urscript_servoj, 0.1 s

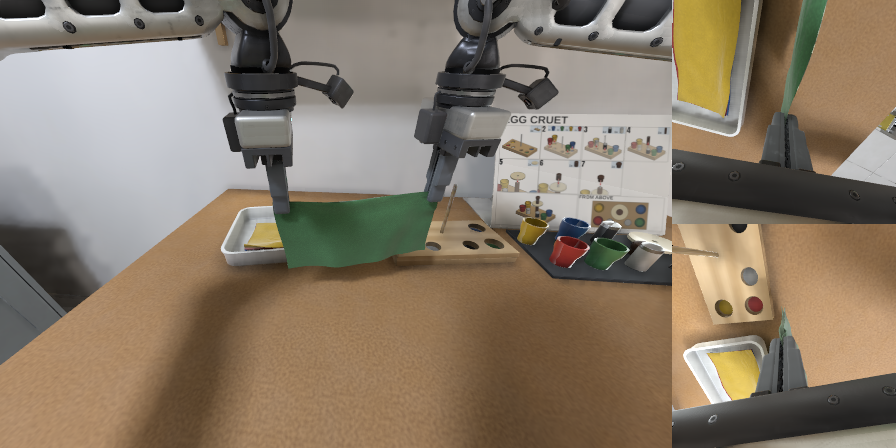R joints 133 43 -107 97 -61 96 -41, 427 -197 188, 9 0 -100, -100 -4 -9, 2. L joints 125 17 -95 87 -61 96 -19, 419 31 187, 8 0 -100, -100 -3 -8, 2. Torso joints 229. Base. Head -7 31. Camera 129 -10 325, 85 -10 -52, -12 -99 0
servoj([2.3289, 0.7500, -1.8722, 1.6962, -1.0733, 1.6802, -0.7080]) # right
rq_move(250) # right
servoj([2.1808, 0.3030, -1.6603, 1.5153, -1.0734, 1.6698, -0.3255]) # left
rq_move(250) # left
set_torso([0.229])
set_base([0.000, 0.000, 0.0000])
set_head([-0.1209, 0.5495])

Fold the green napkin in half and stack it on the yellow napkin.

servoj([2.3294, 0.7536, -1.8720, 1.6977, -1.0744, 1.6807, -0.7100]) # right
rq_move(246) # right
servoj([2.1808, 0.2992, -1.6602, 1.5130, -1.0733, 1.6703, -0.3236]) # left
rq_move(247) # left
set_base([0.000, 0.000, -0.0020])
